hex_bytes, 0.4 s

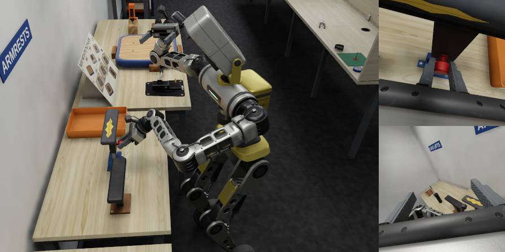R -129 627 1366, -44 7 -90, -87 21 44, 110. L -280 1045 1207, -74 67 -6, -8 0 100, 26. Base. Camera 1171, 1 61 79, 100 -2 0

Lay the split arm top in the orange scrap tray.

79F86A8B27DF79385737F800800800800800800FFF800800800
